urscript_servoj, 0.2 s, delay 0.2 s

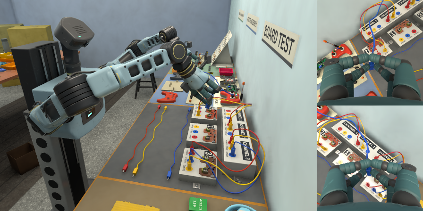R joints 126 28 -103 75 -75 65 -82, 627 -75 226, 58 28 -76, 61 -77 18, 0, tips 19 -4 109, 19 8 109, -19 7 127, -19 -15 131. L joints 136 62 -105 104 -80 73 -84, 540 245 223, 62 -20 -76, -53 -82 -22, 0, tips 19 4 109, 19 -8 109, -19 -7 127, -19 16 131. Torso joints 483. Base. Camera 612 -814 539, -21 88 -43, 97 22 -1
servoj([2.2067, 0.4802, -1.8026, 1.3176, -1.3123, 1.1308, -1.4384]) # right
rq_move(255) # right
set_thumb([0.019, -0.004, 0.109]) # right
set_index([0.019, 0.008, 0.109]) # right
set_middle([-0.019, 0.007, 0.127]) # right
set_ring([-0.019, -0.015, 0.131]) # right
servoj([2.3774, 1.0904, -1.8359, 1.8215, -1.3995, 1.2680, -1.4682]) # left
rq_move(255) # left
set_thumb([0.019, 0.004, 0.109]) # left
set_index([0.019, -0.008, 0.109]) # left
set_middle([-0.019, -0.007, 0.127]) # left
set_ring([-0.019, 0.016, 0.131]) # left
set_torso([0.483])
set_base([0.000, 0.000, 0.0000])

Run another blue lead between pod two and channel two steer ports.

servoj([2.1325, 0.3973, -1.8810, 1.2984, -1.5865, 0.7708, -1.0358]) # right
set_thumb([0.019, -0.003, 0.108]) # right
set_index([0.019, 0.005, 0.107]) # right
set_middle([-0.019, -0.006, 0.120]) # right
set_ring([-0.019, -0.002, 0.125]) # right
servoj([2.3214, 1.1592, -1.8602, 1.9153, -1.5845, 1.0479, -1.2361]) # left
set_thumb([0.019, 0.003, 0.108]) # left
set_index([0.019, -0.005, 0.108]) # left
set_middle([-0.019, 0.007, 0.120]) # left
set_ring([-0.019, 0.002, 0.125]) # left
set_base([0.000, 0.000, -0.0004])
